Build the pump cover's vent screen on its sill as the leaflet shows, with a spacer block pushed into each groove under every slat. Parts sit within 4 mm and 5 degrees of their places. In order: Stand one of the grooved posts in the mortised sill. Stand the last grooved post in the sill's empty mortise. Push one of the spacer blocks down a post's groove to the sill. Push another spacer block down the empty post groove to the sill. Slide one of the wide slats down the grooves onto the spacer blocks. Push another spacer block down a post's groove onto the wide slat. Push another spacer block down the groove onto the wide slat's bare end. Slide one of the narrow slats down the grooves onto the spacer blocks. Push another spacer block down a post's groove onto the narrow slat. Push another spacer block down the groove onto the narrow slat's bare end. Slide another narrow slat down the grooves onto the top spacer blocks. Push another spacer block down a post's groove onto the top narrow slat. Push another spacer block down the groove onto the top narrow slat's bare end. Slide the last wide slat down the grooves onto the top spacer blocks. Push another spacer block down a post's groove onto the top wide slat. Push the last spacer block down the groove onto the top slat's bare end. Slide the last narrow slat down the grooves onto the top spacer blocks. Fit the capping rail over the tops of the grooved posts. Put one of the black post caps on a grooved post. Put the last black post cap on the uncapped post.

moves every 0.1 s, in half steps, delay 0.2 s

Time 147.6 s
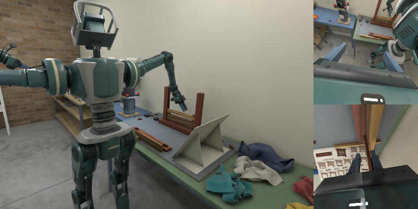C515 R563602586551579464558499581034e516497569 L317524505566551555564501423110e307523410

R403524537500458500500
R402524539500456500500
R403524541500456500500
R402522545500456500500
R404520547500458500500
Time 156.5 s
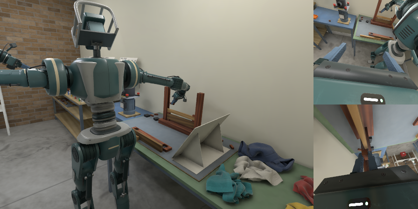C515 R540599621459581543427500432015e534539530 L318524505566551555564501423110e307523410

hold
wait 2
R498510506500490500500
R495522511500482500500
R491528516500476500500
R491530516498474499500
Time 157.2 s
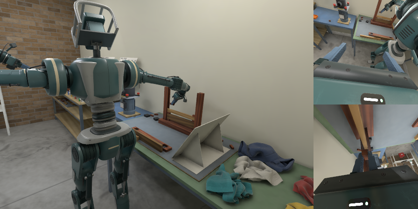C515 R540601622457580541430500428015e534540532 L318524505566551555564501423110e307523410

R491528514499476497500
R492524512501480498500
R492520512500488500500
R490516513
R492510512
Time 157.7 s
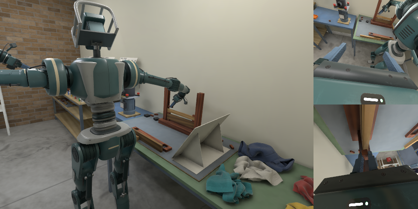C515 R538608625450581531447500415015e531544544 L318524505566551555564501423110e307523410

R500504508
R503502505500504500500
R501502504500510500500
R495504503501522498500
R491504501501530498500
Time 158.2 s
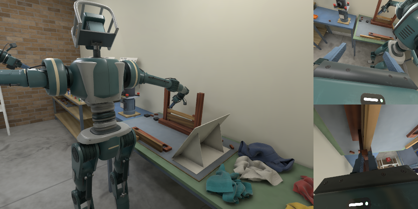C515 R537610628450581531446499416015e530545548 L318524505566551555564501423110e307523410

R485502502500530500500e509502459
R485502502501524503500
R491502501501514503500
hold
hold
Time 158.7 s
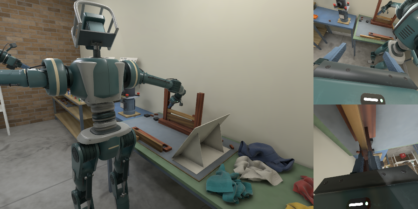C515 R534611628459581543428500431015e532545538 L318524505566551555564501423110e307523410

hold
R498504499
R500508500498500499515
R500506500
hold
hold
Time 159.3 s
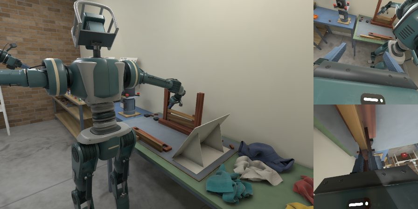C515 R534612629460581542427499432020e532545538 L318524505566551555564501423110e307523410

R503496499
R512480489
R516460476
R500446458499500497500
R477444445497500497500
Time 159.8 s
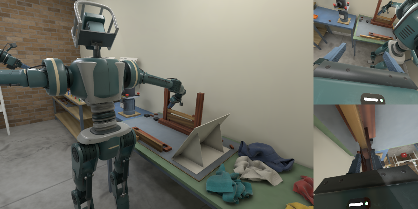C515 R535609627460581542427499432030e533544537 L318524505566551555564501423110e307523410

R448454446494500494500
R423468453490500491504e505448451
R406486465490500491500e502452473
R401500475488500492500e503454499
R400510486488500492500e501452530
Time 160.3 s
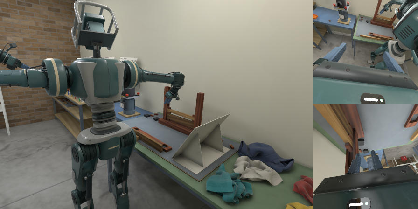C515 R526598615465585539427501432032e535531523 L318524505566551555564501423110e307523410

R398516491487500490500e500456546
R398516491487500488500e498462560
R398514491487500488500e493472571
R399512487487502490500e489482576
R398510483485502489500e486500579
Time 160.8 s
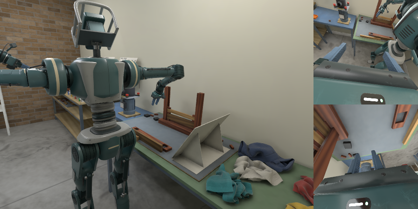C515 R496600611475593528427501432034e535519531 L318524505566551555564501423110e307523410

R399504481487500488500e483506583
R400506479487500488500e476514589
R400504477487502490500e466520594
R399504475487502490500e460526596
R403510470487502490500
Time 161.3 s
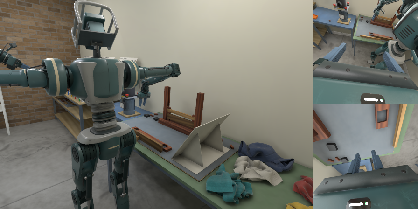C515 R469602607487598517426502432034e531519553 L318524505566551555564501423110e307523410

R408520465487500490500
R425542460487500490500
R443564455488500490500
R473578454490502491500
R496578459492502493500
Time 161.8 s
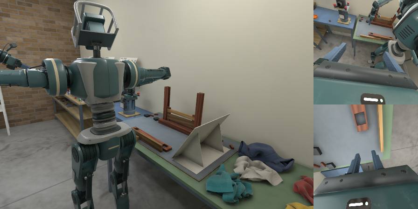C515 R445609598497600505426501433034e516526578 L318524505566551555564501423110e307523410

R509564471495500496500
R510544480
R507522490
hold
hold
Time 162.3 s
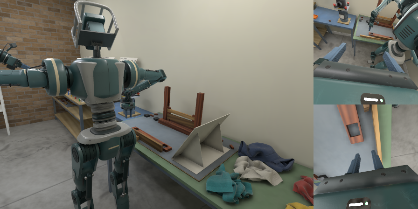C515 R444626590501600500426501433034e508532587 L318524505566551555564501423110e307523410

hold
hold
hold
R497500501
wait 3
B496502500
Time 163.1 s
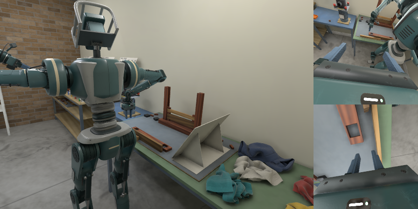C515 R444626590501600500426501433034e507532587 L318524505566551555564501423110e307523410

B486509501
R501498498 B473518501
B463524501
B461525501
B466522502
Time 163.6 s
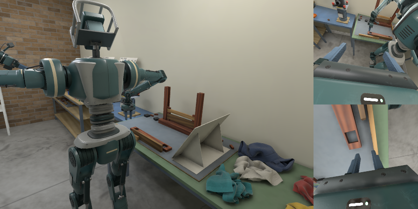C515 R445626581501600500426501433034e508532580 L319524496566552555564500423110e308523403

B476516501
B489507500
hold
hold
hold
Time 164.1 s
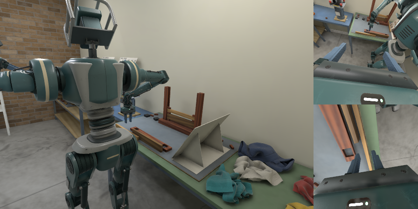C515 R448626564501600501426502433034e511532562 L322524479566551555564501423110e311523384

hold
hold
hold
hold
R494520505
